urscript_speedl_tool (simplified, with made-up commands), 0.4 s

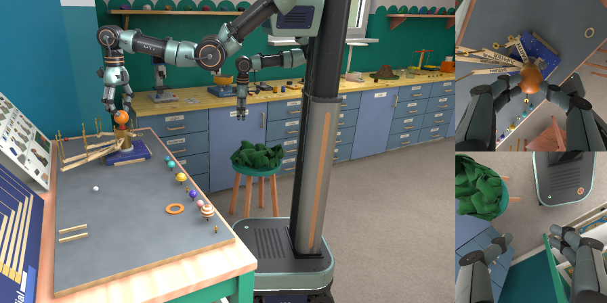R 70 431 1473, 0 100 3, -10 3 -99, 60, tips 0 -39 146, 12 38 146, -12 38 146. L -362 295 1052, 0 100 0, 51 0 86, 28, tips 0 22 145, 12 -23 146, -12 -23 146. Base. Camera 477, 0 39 92, 100 -1 0

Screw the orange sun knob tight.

right: speedl(in_tool([0.000, 0.000, 0.000, 0.00, 0.00, 0.00]), a=5)
right: rq_move(134)
right: set_thumb([0.000, 0.000, 0.000])
right: set_index([0.000, 0.000, 0.000])
right: set_middle([0.000, 0.000, 0.000])
left: speedl(in_tool([-0.001, -0.002, 0.000, 0.01, 0.00, 2.08]), a=5)
left: rq_move(230)
left: set_thumb([0.000, 0.000, 0.000])
left: set_index([0.000, 0.000, 0.000])
left: set_middle([0.000, 0.000, 0.000])
set_base([0.000, 0.000, 0.000])
